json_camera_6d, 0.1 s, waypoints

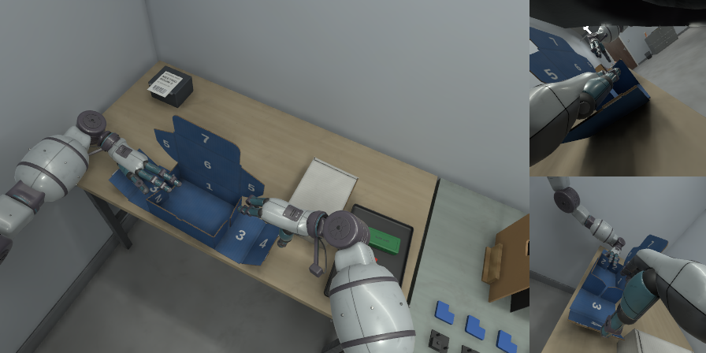R -7 130 922, -39 32 86, -75 -66 -9, 98, tips 21 -13 152, 22 128 153, 6 83 134. L -367 27 1135, 36 64 68, -81 -14 57, 35, tips 73 -128 92, 38 -178 119, 7 -189 127. Base. Camera 987, 8 -54 -84
{"right": {"position": [-0.007, 0.130, 0.922], "rotation": [-0.539, 0.680, -0.497, -0.745, -0.660, -0.094], "gripper": 0.098, "thumb": [0.021, -0.013, 0.152], "index": [0.022, 0.128, 0.153], "middle": [0.006, 0.083, 0.134]}, "left": {"position": [-0.367, 0.027, 1.135], "rotation": [-0.463, 0.752, -0.469, -0.810, -0.144, 0.569], "gripper": 0.035, "thumb": [0.073, -0.128, 0.092], "index": [0.038, -0.178, 0.119], "middle": [0.007, -0.189, 0.127]}, "base": [0.000, 0.000, 0.000]}

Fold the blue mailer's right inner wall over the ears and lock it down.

{"right": {"position": [-0.007, 0.129, 0.924], "rotation": [-0.539, 0.679, -0.498, -0.745, -0.660, -0.093], "gripper": 0.108, "thumb": [0.022, -0.013, 0.152], "index": [0.021, 0.129, 0.153], "middle": [0.006, 0.104, 0.142]}, "left": {"position": [-0.369, 0.033, 1.143], "rotation": [-0.464, 0.751, -0.470, -0.825, -0.174, 0.537], "gripper": 0.020, "thumb": [0.072, -0.128, 0.092], "index": [0.039, -0.168, 0.129], "middle": [0.005, -0.186, 0.130]}, "base": [0.000, -0.001, 0.000]}
